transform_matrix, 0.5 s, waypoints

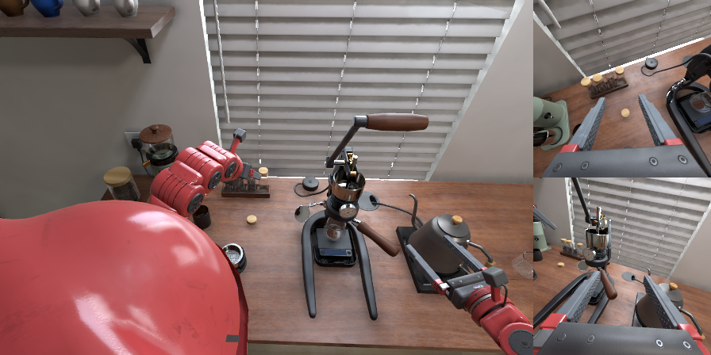R 652 80 258, 52 83 -22, 86 -51 9, 80. L 517 552 244, 59 32 -74, 47 -88 0, 60. Camera 140 62 812, 50 53 -69, 73 -68 0
right matrix: 0.037 0.856 0.516 0.652 0.239 -0.509 0.827 0.080 0.970 0.093 -0.223 0.258; gripper: 0.080
left matrix: 0.654 0.475 0.588 0.517 0.353 -0.880 0.318 0.552 0.669 -0.001 -0.743 0.244; gripper: 0.060

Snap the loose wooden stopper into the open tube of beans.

right matrix: 0.036 0.855 0.517 0.652 0.238 -0.509 0.827 0.079 0.971 0.093 -0.222 0.130
left matrix: 0.655 0.475 0.588 0.517 0.353 -0.880 0.318 0.552 0.669 -0.001 -0.744 0.116
